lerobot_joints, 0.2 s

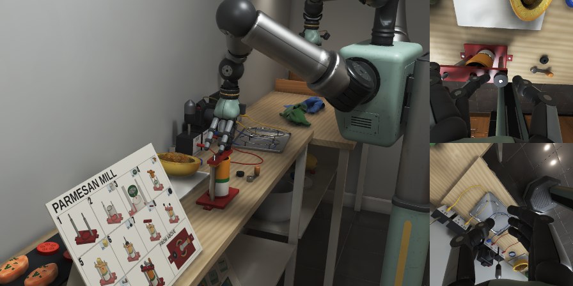R joints -11 137 5 97 -71 44 -42, 456 -499 320, 0 0 -100, -90 44 0, 24, tips 0 -22 144, 23 20 146, 0 20 146, -23 19 146. L joints 129 38 -126 125 -65 18 -91, 442 193 165, 1 0 -100, 13 -99 0, 40, tips 0 30 144, 23 -102 129, 0 -28 147, -23 -102 130. Torso joints 751. Base. Camera -343 1678 697, 46 -83 -30, -87 -50 5
{"right_j1.pos": -11.4, "right_j2.pos": 137.3, "right_j3.pos": 5.1, "right_j4.pos": 97.0, "right_j5.pos": -71.0, "right_j6.pos": 44.3, "right_j7.pos": -41.8, "right_grip.pos": 19, "right_thumb_x.pos": 0.0, "right_thumb_y.pos": -21.5, "right_thumb_z.pos": 144.5, "right_index_x.pos": 23.0, "right_index_y.pos": 19.5, "right_index_z.pos": 146.1, "right_middle_x.pos": 0.0, "right_middle_y.pos": 19.9, "right_middle_z.pos": 146.4, "right_ring_x.pos": -23.0, "right_ring_y.pos": 19.3, "right_ring_z.pos": 146.5, "left_j1.pos": 129.3, "left_j2.pos": 38.3, "left_j3.pos": -125.9, "left_j4.pos": 125.2, "left_j5.pos": -65.1, "left_j6.pos": 18.2, "left_j7.pos": -91.2, "left_grip.pos": 32, "left_thumb_x.pos": 0.0, "left_thumb_y.pos": 29.7, "left_thumb_z.pos": 144.5, "left_index_x.pos": 23.0, "left_index_y.pos": -101.8, "left_index_z.pos": 129.3, "left_middle_x.pos": 0.0, "left_middle_y.pos": -27.9, "left_middle_z.pos": 146.9, "left_ring_x.pos": -23.0, "left_ring_y.pos": -101.6, "left_ring_z.pos": 129.9, "t1.pos": 751.3, "forward.pos": 0.0, "left.pos": 0.0, "turn_left.pos": 0.0}

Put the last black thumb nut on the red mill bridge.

{"right_j1.pos": -11.4, "right_j2.pos": 137.3, "right_j3.pos": 5.1, "right_j4.pos": 97.0, "right_j5.pos": -71.0, "right_j6.pos": 44.3, "right_j7.pos": -41.8, "right_grip.pos": 19, "right_thumb_x.pos": 0.0, "right_thumb_y.pos": -21.4, "right_thumb_z.pos": 144.4, "right_index_x.pos": 23.0, "right_index_y.pos": 18.8, "right_index_z.pos": 146.1, "right_middle_x.pos": 0.0, "right_middle_y.pos": 19.8, "right_middle_z.pos": 146.9, "right_ring_x.pos": -23.0, "right_ring_y.pos": 18.8, "right_ring_z.pos": 146.5, "left_j1.pos": 129.6, "left_j2.pos": 38.3, "left_j3.pos": -125.7, "left_j4.pos": 125.2, "left_j5.pos": -65.3, "left_j6.pos": 18.6, "left_j7.pos": -91.2, "left_grip.pos": 32, "left_thumb_x.pos": 0.0, "left_thumb_y.pos": 30.6, "left_thumb_z.pos": 144.3, "left_index_x.pos": 23.0, "left_index_y.pos": -102.0, "left_index_z.pos": 129.0, "left_middle_x.pos": 0.0, "left_middle_y.pos": -28.0, "left_middle_z.pos": 146.4, "left_ring_x.pos": -23.0, "left_ring_y.pos": -102.6, "left_ring_z.pos": 129.9, "t1.pos": 751.3, "forward.pos": 0.2, "left.pos": 0.0, "turn_left.pos": 0.0}
